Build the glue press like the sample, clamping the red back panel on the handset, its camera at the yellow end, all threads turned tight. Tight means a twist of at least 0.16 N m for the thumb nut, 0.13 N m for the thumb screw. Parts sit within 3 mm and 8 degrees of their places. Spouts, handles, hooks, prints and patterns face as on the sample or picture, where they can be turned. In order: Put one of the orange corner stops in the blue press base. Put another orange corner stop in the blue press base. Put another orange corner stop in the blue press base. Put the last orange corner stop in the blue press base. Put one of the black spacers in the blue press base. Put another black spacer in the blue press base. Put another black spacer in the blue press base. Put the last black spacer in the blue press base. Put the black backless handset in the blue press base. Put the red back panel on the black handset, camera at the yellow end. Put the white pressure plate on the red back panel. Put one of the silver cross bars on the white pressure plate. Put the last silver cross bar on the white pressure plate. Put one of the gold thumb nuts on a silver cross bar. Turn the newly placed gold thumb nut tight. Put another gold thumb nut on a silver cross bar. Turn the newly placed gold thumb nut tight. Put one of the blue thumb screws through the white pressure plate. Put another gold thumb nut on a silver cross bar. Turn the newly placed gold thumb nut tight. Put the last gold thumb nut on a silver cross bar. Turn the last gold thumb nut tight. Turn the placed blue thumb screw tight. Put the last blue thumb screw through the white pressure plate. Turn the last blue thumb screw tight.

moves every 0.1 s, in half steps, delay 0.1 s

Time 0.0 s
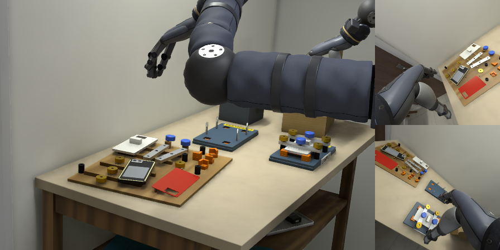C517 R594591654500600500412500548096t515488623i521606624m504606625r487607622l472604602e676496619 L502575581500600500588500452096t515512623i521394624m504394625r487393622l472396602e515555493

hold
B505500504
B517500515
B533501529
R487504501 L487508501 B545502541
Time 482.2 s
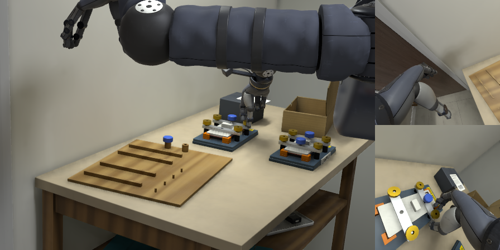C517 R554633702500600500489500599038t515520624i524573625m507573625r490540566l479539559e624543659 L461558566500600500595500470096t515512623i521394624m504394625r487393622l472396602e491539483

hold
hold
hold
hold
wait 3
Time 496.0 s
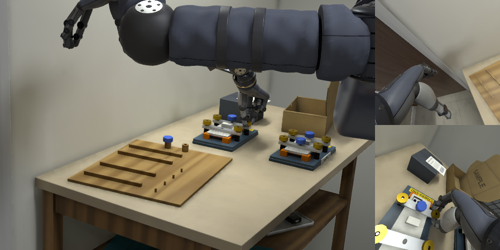C517 R554633702501600500556499583021t512527624i527561626m507565625r490543556l478542550e611555658 L461558566500600500595500470096t515512623i521394624m504394625r487393622l472396602e490539483

Rt502493501i498513500m500508500r500499503l500499503
Ri498509500m500505500r500498507l501498505
Rt501499500i498503500r500499504l500499503
R500500500i499500500l501498503
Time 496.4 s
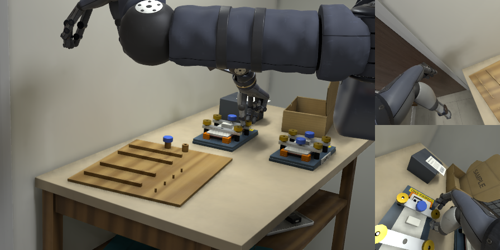C517 R554633702501600500556500583039t514520625i525574626m507574626r490541561l478540555e611555658 L461558566500600500595500470096t515512623i521394624m504394625r487393622l472396602e490539483

Rt501500500r500500502l501499503
Rr500500502
Rr500500502
R500498500r500500502l500500501
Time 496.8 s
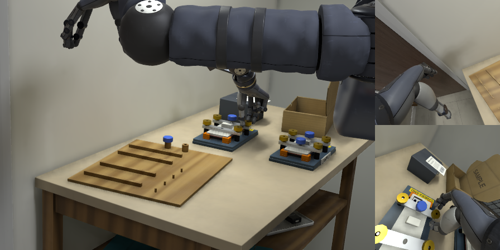C517 R554633702501600500556500583038t515520625i524574626m507574626r490541564l479539558e611555658 L461558566500600500595500470096t515512623i521394624m504394625r487393622l472396602e490539483

R500474500l500500501
R500446500
R496444501500490500500
R491460504500476500500
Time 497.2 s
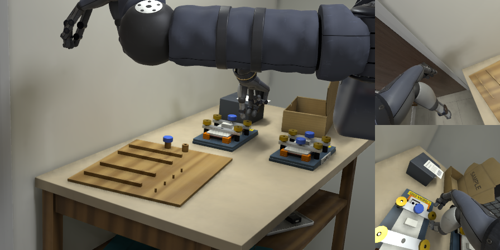C517 R553625702501600500553499584038t515520625i524574626m507574626r490541566l479539559e613551659 L461558566500600500595500470096t515512623i521394624m504394625r487393622l472396602e490539483

R484478508498468501500
R482490512498464501500
R480496510500464500500
R480498510501464502500
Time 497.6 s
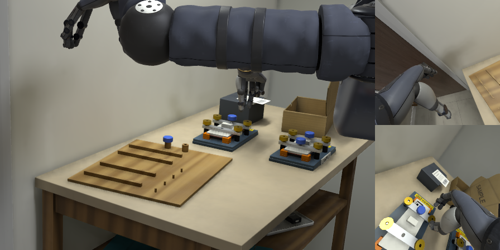C517 R549621704500600500530500595038t515520625i524574626m507574626r490541566l479539559e616549659 L461559567500600500595500470096t515512623i521394624m504394625r487393622l472396602e490539483

R479500509501462502500
R480502510500462500500
R480504510500464500500
R483508511500464500500
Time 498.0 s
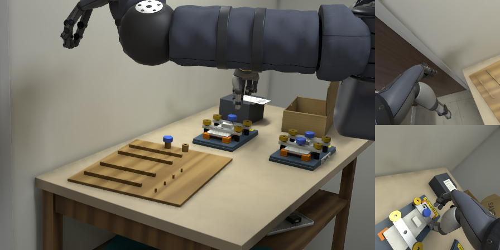C517 R545622706500600500502500600038t515520625i524574626m507574626r490541566l479539559e618547659 L461558566500600500595500470096t515512623i521394624m504394625r487393622l472396602e490539483

R487514506500470500500
R492516503501476502500
R496514501501484502500
R498510501500490500500
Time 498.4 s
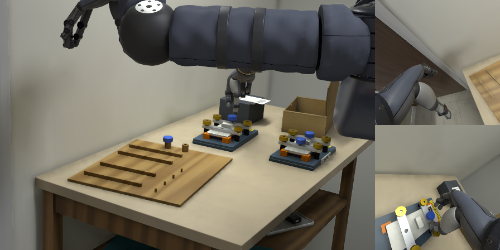C517 R543625708500600500484500599038t515520625i524574626m507574626r490541566l479539559e619547659 L461558566500600500595500470096t515512623i521394624m504394625r487393622l472396602e490539483

R498506501500494500500
hold
hold
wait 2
R500506500
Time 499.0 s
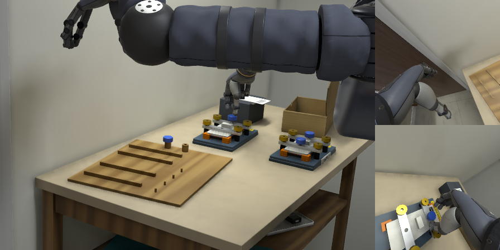C517 R543626708500600500481500598038t515520625i524574626m507574626r490541566l479539559e619547659 L461558566500600500595500470096t515512623i521394624m504394625r487393622l472396602e490539483

R501512497
R501518497
R499518498
R499514498
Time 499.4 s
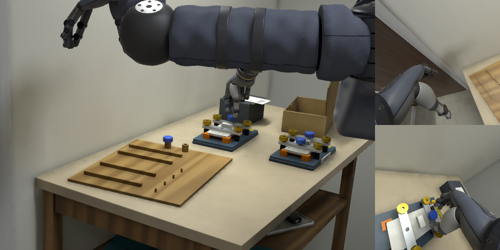C517 R542629707500600500481500598038t515520625i524574626m507574626r490541566l479539559e618549659 L461558566500600500595500470096t515512623i521394624m504394625r487393622l472396602e490539483

R500508500
R502504499
hold
R500500500
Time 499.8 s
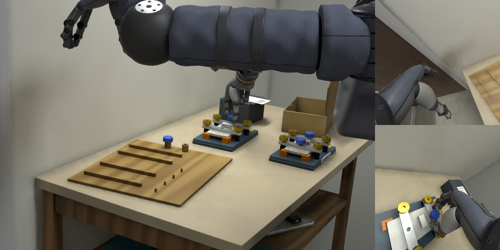C517 R543631707500600500481500598038t515520625i524574626m507574626r490541566l479539559e618549659 L461558566500600500595500470096t515512623i521394624m504394625r487393622l472396602e490539483

hold
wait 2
R509496503511500502500
R518494510522500505500
R522494512528500506500
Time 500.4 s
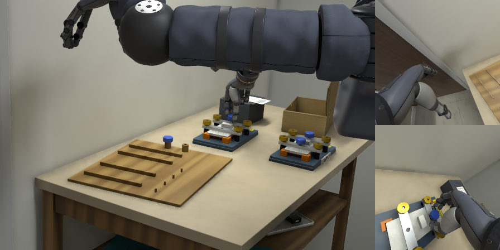C517 R544630708499600506481494598038t515520625i524574626m507574626r490541566l479539559e620548659 L460559567500600500595500470096t515512623i521394624m504394625r487393622l472396602e490539483

R517494511525500505500
R502496511514500503500
R488498508506500501500
R486500500
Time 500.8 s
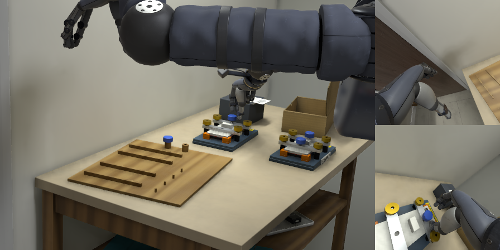C517 R546629711496598520481480596039t514520625i524574626m507574626r490541566l479539559e620548659 L461558566500600500595500470096t515512623i521394624m504394625r487393622l472396602e490539483

R487500494
R477500491t504502500
R465500494
R464500511t506505500
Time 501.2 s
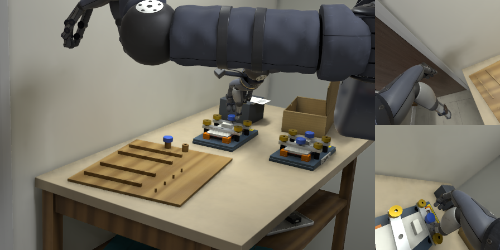C517 R542629710496598520481479596043t512516625i524574626m507574626r490541566l479539559e618551659 L461558566500600500595500470096t515512623i521394624m504394625r487393622l472396602e490539483

R470500531t505507499
R483500547t502508499
R501500549t499506499
R532500534t498501500
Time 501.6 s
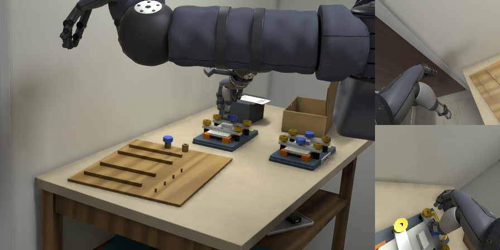C517 R537629717496598520481479596037t518522624i524574626m507574626r490541566l479539559e613554658 L460559566500600500595500470096t515512623i521394624m504394625r487393622l472396602e490539483

R556500513t498498500
R546498479
R519498452
R496500450
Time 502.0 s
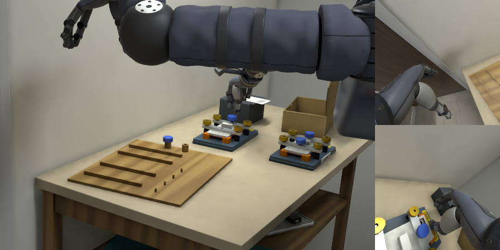C517 R546629717496598520481479596037t515522624i524574626m507574626r490541566l479539559e620549659 L461558566500600500595500470096t515512623i521394624m504394625r487393622l472396602e490539483

R483502463t500498501
R470502476
R460500490t505499501e472516501
R462500511e469520501
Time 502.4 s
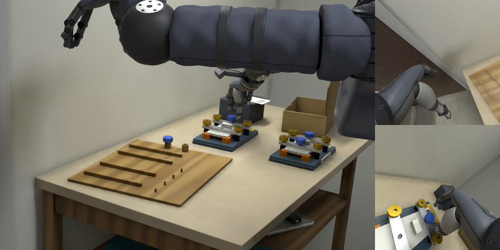C517 R542629710496598520481479596042t511517625i524574626m507574626r490541566l479539559e618550659 L461558566500600500595500470096t515512623i521394624m504394625r487393622l472396602e490538483

R470500531t506505500
R485502546t503507499
R500500550t500507499
R530498535t498504499
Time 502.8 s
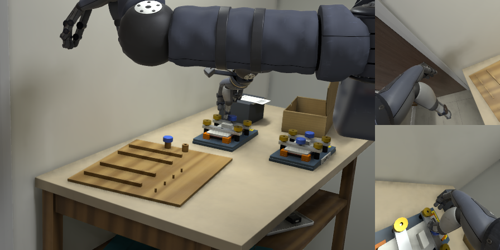C517 R537630717496598520481479596039t518520625i524574626m507574626r490541566l479539559e613554659 L460559566500600500595500470096t515512623i521394624m504394625r487393622l472396602e490539483

R555498514t497500500
R546498479
R519498452
R496500450t499499500
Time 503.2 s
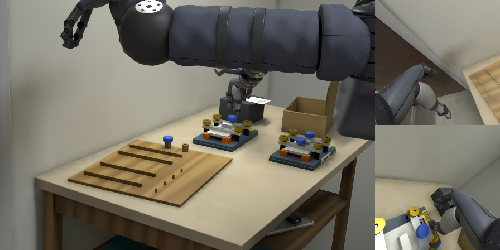C517 R546629717496598520481479596037t515522624i524574626m507574626r490541566l479539559e620549659 L461558566500600500595500470096t515512623i521394624m504394625r487393622l472396602e490539483

R483502463t501498500
R470502476
R462500489t505498501
R462500511t507502501
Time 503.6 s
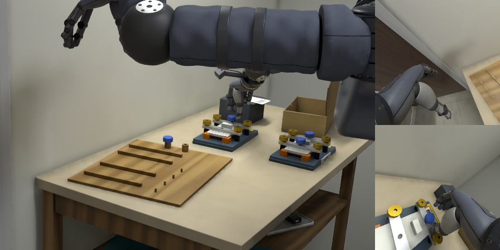C517 R542629710496598520481479596042t511517624i524574626m507574626r490541566l479539559e618551659 L461558566500600500595500470096t515512623i521394624m504394625r487393622l472396602e491539483

R469500532t506505500
R483500547
R498500549t500506499
R532500534t498503500
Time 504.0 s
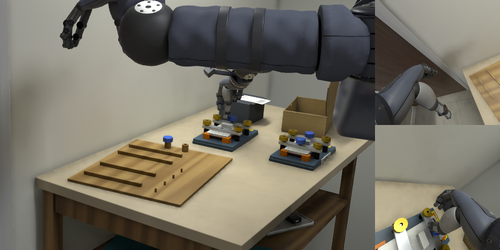C517 R537630717496598520481479596039t518520625i524574626m507574626r490541566l479539559e613555658 L460559566500600500595500470096t515512623i521394624m504394625r487393622l472396602e490539483

R556498513t497500500
R546498479
R519500452
R497500452
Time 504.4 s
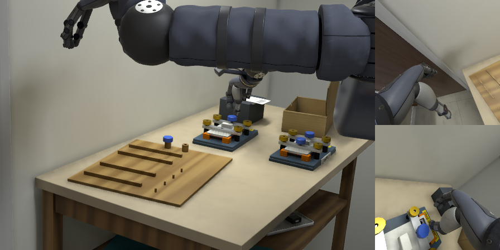C517 R546629717496598520481479596037t515521624i524574626m507574626r490541566l479539559e620549659 L461558566500600500595500470096t515512623i521394624m504394625r487393622l472396602e490539483

R483500463
R469500475t503498500
R461500487
R463500512t506502500
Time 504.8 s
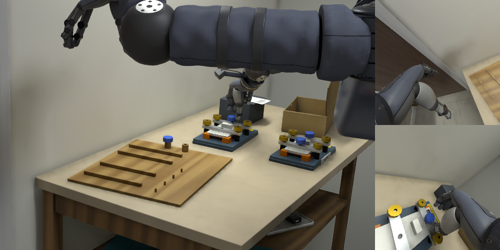C517 R542630710496598520481479596042t512517624i524574626m507574626r490541566l479539559e618551659 L461558566500600500595500470096t515512623i521394624m504394625r487393622l472396602e490539483

R470500531t505505500
R483500547t503507500e474510500
R498500552t500507500
R531500537t498503500
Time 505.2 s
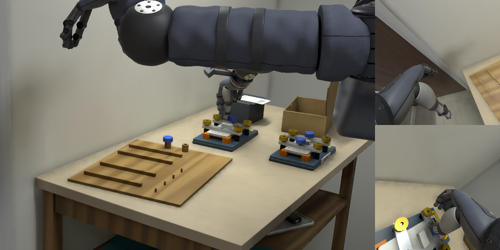C517 R537630717496598520481479596038t518520625i524574626m507574626r490541566l479539559e613554659 L460558566500600500595500470096t515512623i521394624m504394625r487393622l472396602e491538483

R556500513t497500500
R546498479t498498500
R519498452
R497500452t499499500
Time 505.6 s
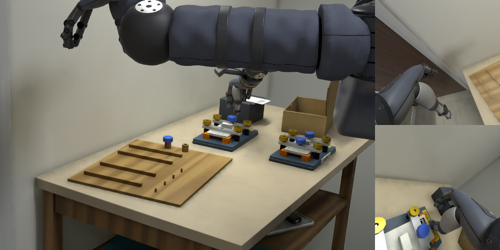C517 R546630717496598520481479596037t515522625i524574626m507574626r490541566l479539559e620549659 L461558566500600500595500470096t515512623i521394624m504394625r487393622l472396602e490538483

R483500463
R469500475t502498500
R461500487t505499500
R468500502t506502500
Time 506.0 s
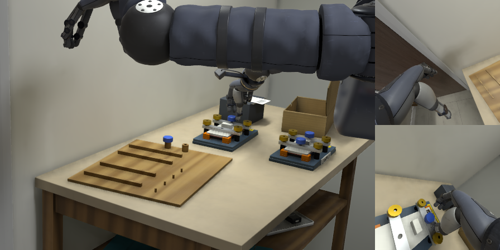C517 R542630710496598520481479596042t511517624i524574626m507574626r490541566l479539559e618551659 L461558566500600500595500470096t515512623i521394624m504394625r487393622l472396602e490538483

R479500511497500499500t506504500
R487502509491500497500t503505500
R489504498483500497500t501506500
R505504490479500497500t500504499
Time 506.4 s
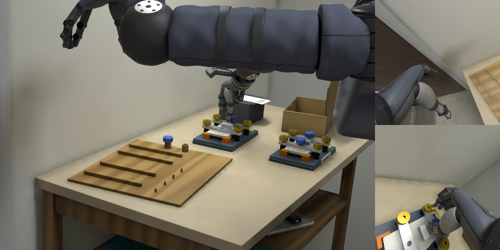C517 R538630711497599515481484597039t518519625i524574626m507574626r490541566l479539559e615553659 L460559566500600500595500470096t515512623i521394624m504394625r487393622l472396602e490538483

R522504486479500497500t498501500
R527502490483500497500t498499500
R519502492487500499500
R509502496t499499500
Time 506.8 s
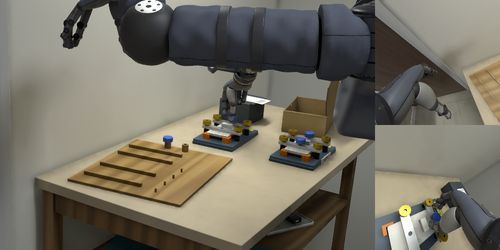C517 R542631708500600502481498598038t516521624i524574626m507574626r490541566l479539559e617550659 L461558566500600500595500470096t515512623i521394624m504394625r487393622l472396602e490538483

hold
hold
hold
hold
R504496499510500501500
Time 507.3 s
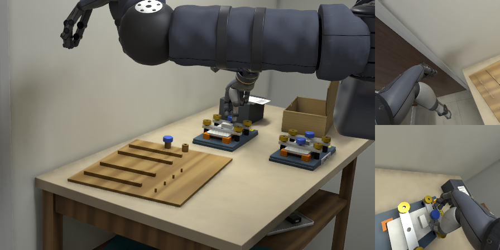C517 R542631708499600500481500598038t515520624i524574626m507574626r490541566l479539559e618550659 L460558566500600500595500470096t515512623i521394624m504394625r487393622l472396602e491538483

R509494499523500502500
R512494500528500506500
R510494501525500505500
R502496506517500503500
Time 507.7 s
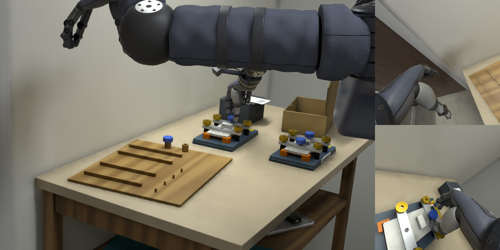C517 R544630708497599516481484597038t515520624i524574626m507574626r490541566l479539559e620548659 L461558566500600500595500470096t515512623i521394624m504394625r487393622l472396602e491538483

R490498511
R479500509
R471500503
R471500514t502504500
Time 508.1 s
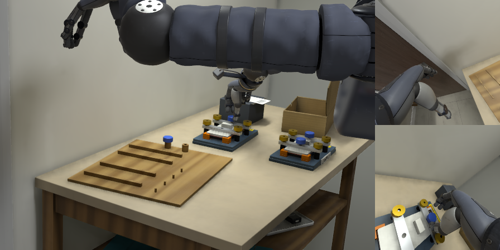C517 R542630710496598520481479596042t513516625i524574626m507574626r490541566l479539559e618551659 L461558566500600500595500470096t515512623i521394624m504394625r487393622l472396602e490538483

R473500532t502505500
R485500546t501506500
R501500549t499507499
R533500536t498505499
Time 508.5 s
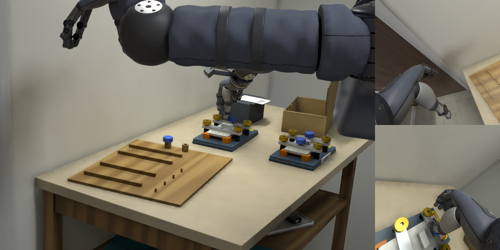C517 R537630717496598520481479596038t516520625i524574626m507574626r490541566l479539559e613555658 L460559566500600500595500470096t515512623i521394624m504394625r487393622l472396602e490538483

R556498513t499500500
R546498479t499498500
R519500452
R497500452t500498500
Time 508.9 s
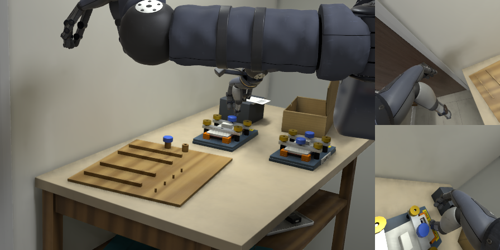C517 R546630717496598521481479596036t515522624i524574626m507574626r490541566l479539559e620549659 L461558567500600500595500470096t515512623i521394624m504394625r487393622l472396602e490538483

R483500463
R470500476
R462500489t504499501
R463500512t505502500
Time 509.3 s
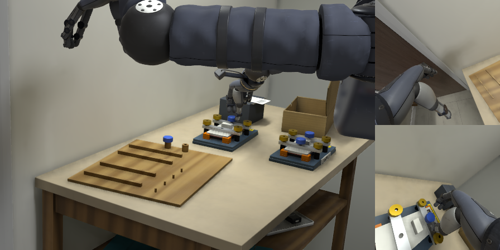C517 R542630710496598520481479596041t512517624i524574626m507574626r490541566l479539559e618551659 L461558566500600500595500470096t515512623i521394624m504394625r487393622l472396602e490538483

R470500531t504504500
R483500547t503506500e474512500
R498500549t500506499
R532500534t499504499
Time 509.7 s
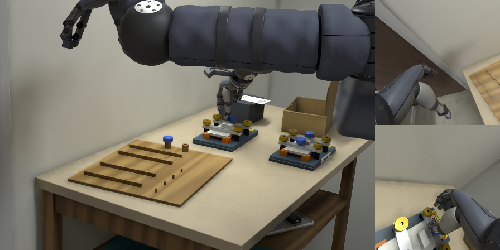C517 R537630717496598520481479596039t518520625i524574626m507574626r490541566l479539559e613554659 L460559566500600500595500470096t515512623i521394624m504394625r487393622l472396602e491538483

R556500513t498500500
R547498481t498499500
R519498452
R496500450t499499500
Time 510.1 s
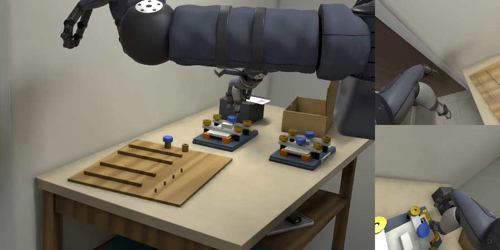C517 R546630717496598521481479596037t515522624i524574626m507574626r490541566l479539559e620549659 L461558567500600500595500470096t515512623i521394624m504394625r487393622l472396602e490538483

R482502462
R469502475t503496501
R462500489
R462498511t506501500
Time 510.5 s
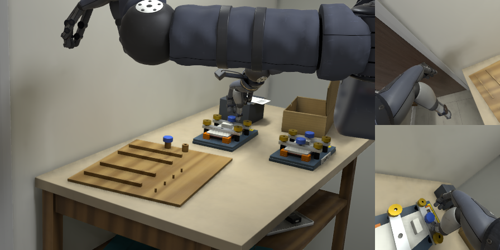C517 R542630710496598520481479596042t511517625i524574626m507574626r490541566l479539559e618551659 L461558566500600500595500470096t515512623i521394624m504394625r487393622l472396602e490538483

R468498531t507505500
R480500546t504507500
R498500549t501508499
R530500535t499505499
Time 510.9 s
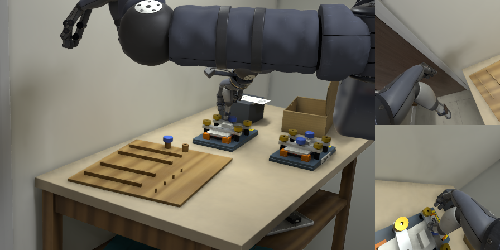C517 R537630717496598520481480596040t518519625i524574626m507574626r490541566l479539559e613555658 L460559566500600500595500470096t515512623i521394624m504394625r487393622l472396602e491538483

R558498515t498501500
R547498481t497499500
R519498452
R496500450
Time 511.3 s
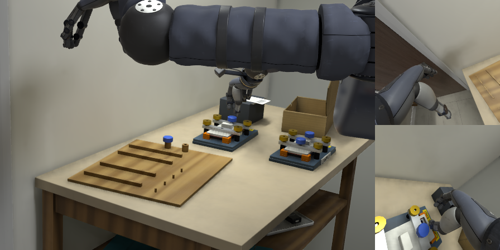C517 R546630717496598521481479596037t515522624i524574626m507574626r490541566l479539559e620549659 L461558566500600500595500470096t515512623i521394624m504394625r487393622l472396602e490538483

R483502463
R469502475t503497501
R461498487t505498501
R462498511t507500501
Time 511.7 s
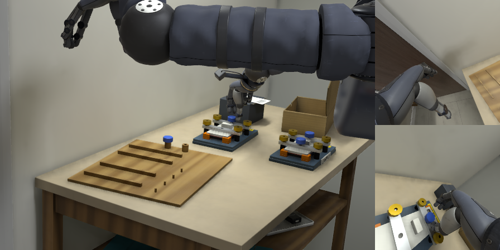C517 R542630710496598520481479596041t511517624i524574626m507574626r490541566l479539559e618551659 L461558567500600500595500470096t515512623i521394624m504394625r487393622l472396602e490538483

R469500532t507504500
R482500545t503507500
R498500549t500507499
R531500537t499505499
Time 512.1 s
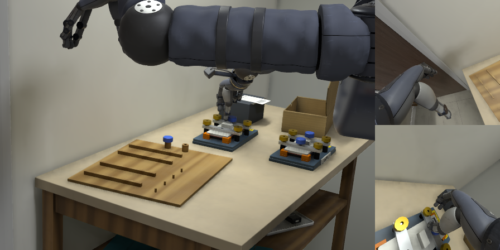C517 R537630717496598520481479596039t518519625i524574626m507574626r490541566l479539559e613555658 L460559566500600500595500470096t515512623i521394624m504394625r487393622l472396602e491538483

R558498515t498501500
R546498479t497499500
R519498452
R496500450
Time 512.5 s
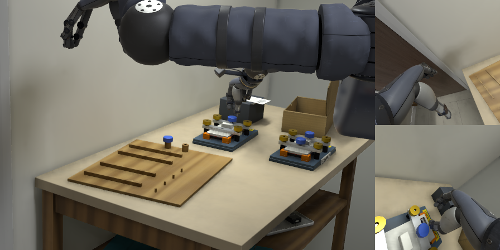C517 R546630717496598521481479596036t515523624i524574626m507574626r490541566l479539559e620549659 L461558566500600500595500470096t515512623i521394624m504394625r487393622l472396602e490538483

R483502463t501498500
R472502475t503497501
R467500486497500499500t505498501e479512501
R471500488490500499500t507500500
